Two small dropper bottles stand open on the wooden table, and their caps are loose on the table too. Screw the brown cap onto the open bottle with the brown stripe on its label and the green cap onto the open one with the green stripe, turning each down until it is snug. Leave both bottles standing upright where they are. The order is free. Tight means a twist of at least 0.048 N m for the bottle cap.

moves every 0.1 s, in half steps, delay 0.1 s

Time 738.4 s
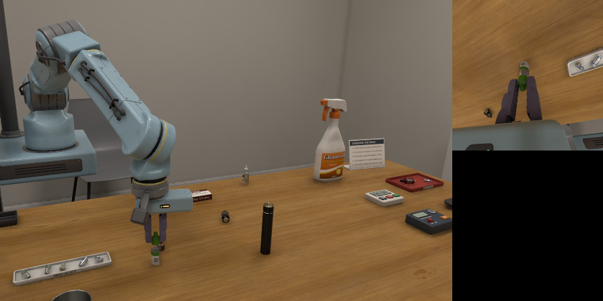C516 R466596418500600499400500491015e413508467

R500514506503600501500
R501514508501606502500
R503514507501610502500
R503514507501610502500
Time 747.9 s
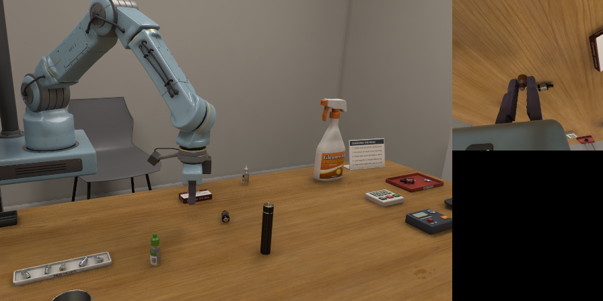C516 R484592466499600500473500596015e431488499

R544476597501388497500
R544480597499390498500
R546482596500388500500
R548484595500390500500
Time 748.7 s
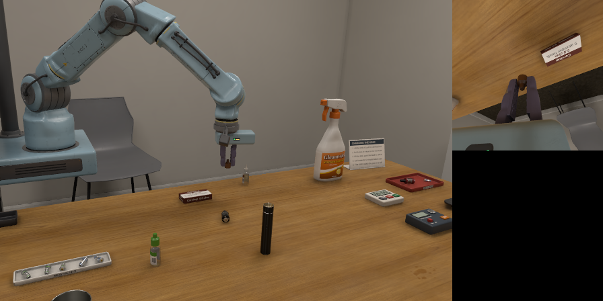C516 R504584508500600500407500463015e438489509

R552506591499394498500
R550514584499400498500
R536514561502426499500
R523514536502454499500
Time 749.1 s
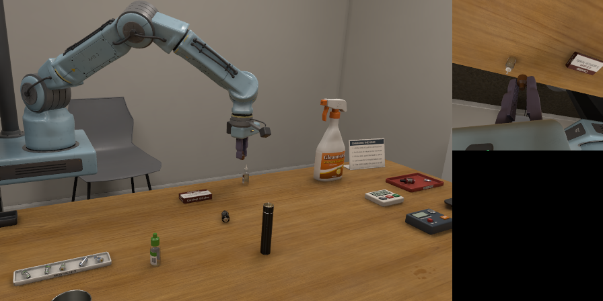C516 R515586527500600500458500409015e445497514

R508512516500478500500
R503512507
R500508500
hold
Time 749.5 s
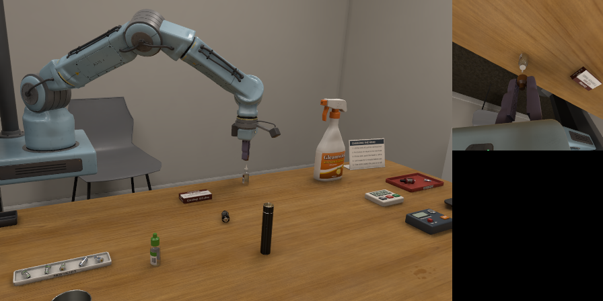C516 R517589530500600500472500404015e447499515

hold
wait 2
R503510501
R503520503
R503526501
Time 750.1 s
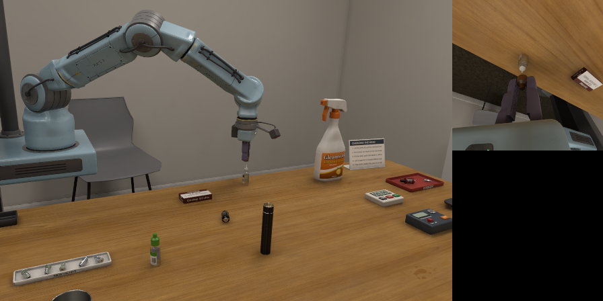C516 R517590530500600500472500404015e448501515

R500524500
R500520500
R500516500
R500512500
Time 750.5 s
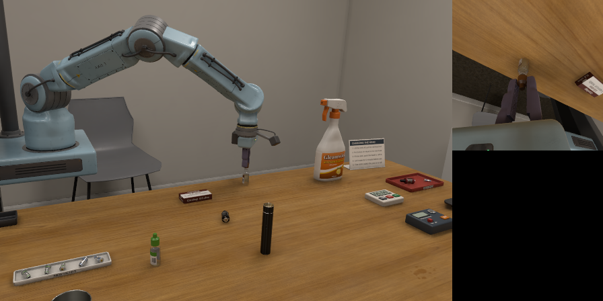C516 R517595531500600500472500404015e449503515

R500510500
R500506500
hold
hold
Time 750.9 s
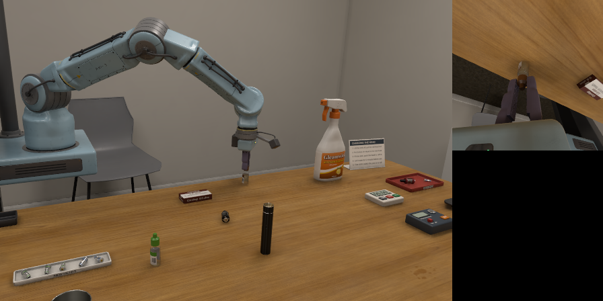C516 R517597530500600500472500404015e449504515

R498506501500528500500
R496508501500558500500
R497510503500582500500
R496512506498598501500e503494520
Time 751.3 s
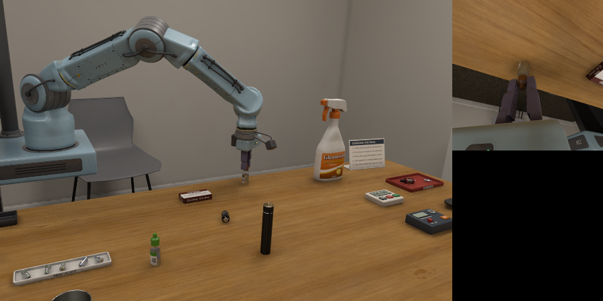C516 R517597531500600500440500420015e449502517

R496514506499606503500
R498514505501608502500
R498514507500612500500
R500514506498614501500
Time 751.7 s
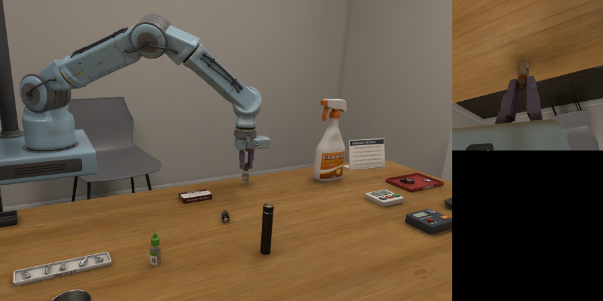C516 R516597532501600500401501488015e450500523

R502514506499612503500
R504516505499614503500
R504516505499616503500
R505516502499616503500
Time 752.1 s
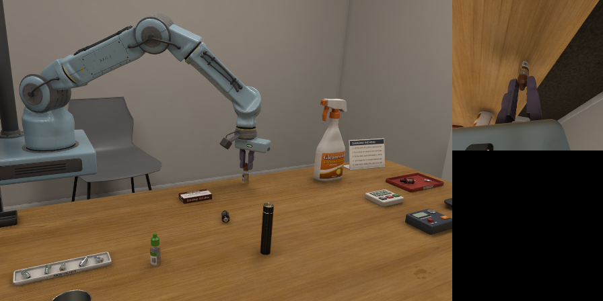C516 R517597534500600500425500566015e451499531

R506516500501616502500
R506516500501614502500
R506518498499616503500
R505518496499616503500
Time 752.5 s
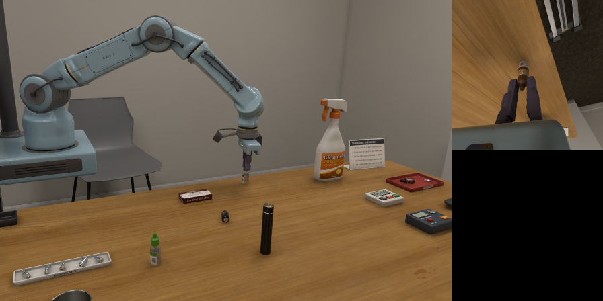C516 R519597534500600500501500600015e452499539

R504518494499614503500
R503518492499616503500
R503518492499616503500
R501518491499614503500
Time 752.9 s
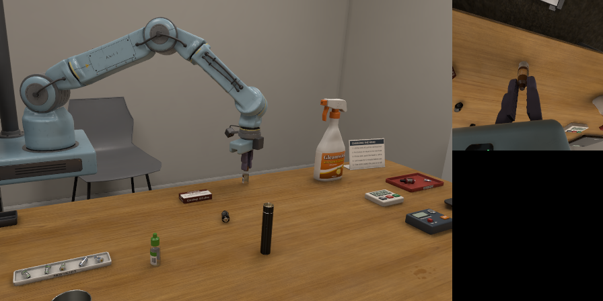C516 R520596534500600501574499567015e454501547

R498520490499616503500
R498520488498616501500
R496522489499614503500
R494524490499616503500
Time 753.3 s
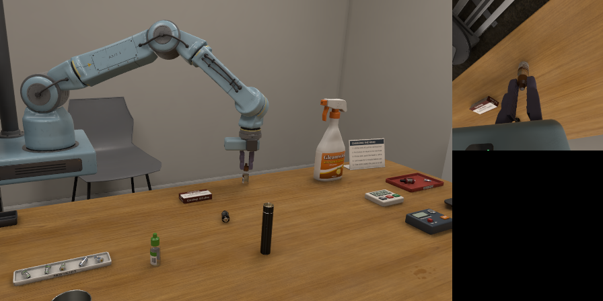C516 R520596532501600501599499488015e455504554

R492524490499616503500
R490526491497616503500
R491526493497616503500
R489528494497614503500
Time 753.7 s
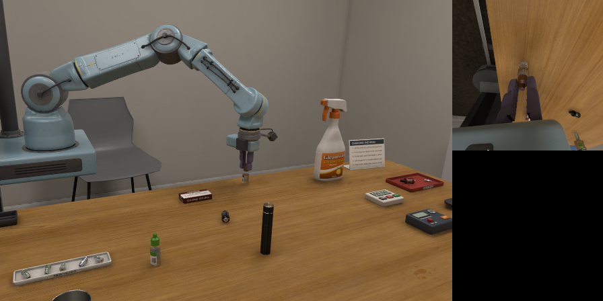C516 R519597531501600501557500418015e455508562

R490528495499618503500
R488528496497616503500
R489528498497606503500
R491528499497596503500
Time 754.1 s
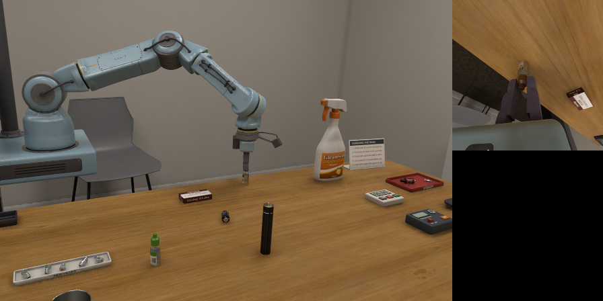C516 R518597531501600501478501402015e455512570

R493528498497572503500
R495528498497542503500
R493528498497522503500
hold
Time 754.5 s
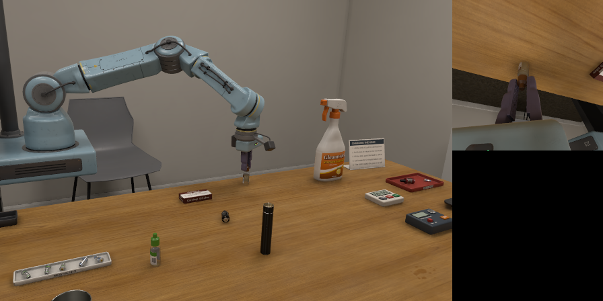C516 R517597531502600500445501417015e455515574

hold
R496514500
R497502499500502504511
R497500499500500504500
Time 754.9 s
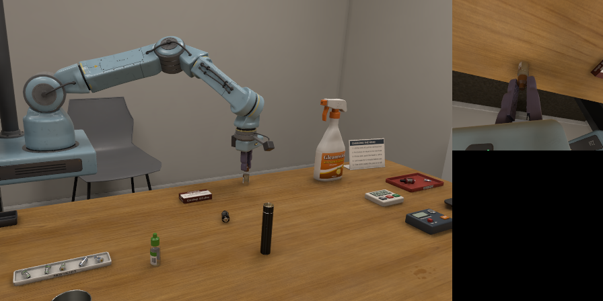C516 R517596531501600500444501417015e455515574

hold
hold
R500498500
R499488496
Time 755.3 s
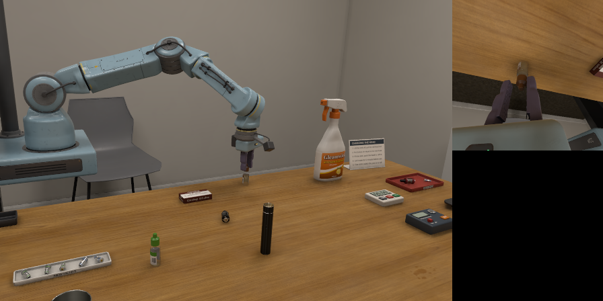C516 R517596531500600500444500417026e455515574

R498474494
R499450496
R500428500
R500412500
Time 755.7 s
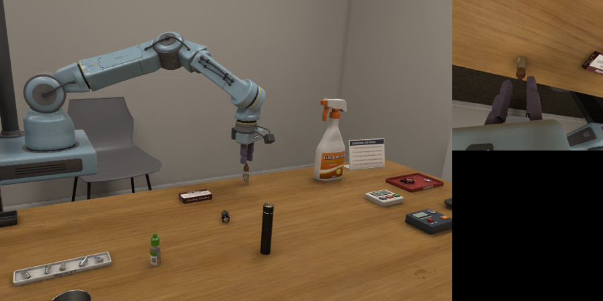C516 R517586530500600500444500417026e453509573

R500410500
R500426500
R501448502
R500474500
